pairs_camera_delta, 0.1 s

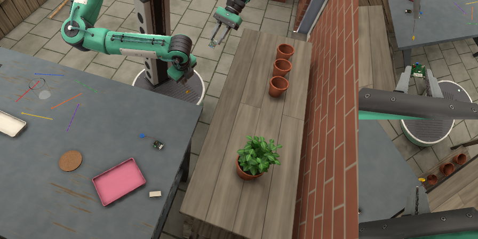R 17 -159 987, 7 34 94, 68 -70 21, 3. L 157 -346 1050, -48 82 31, -73 -57 38, 29. Camera 902, 0 -55 -84

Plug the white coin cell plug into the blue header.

R: position x=-9 y=+13 z=-7 rotation rx=-3.9 ry=-3.7 rz=-8.4 grip=-3 | L: position x=+0 y=+0 z=+0 grip=-10
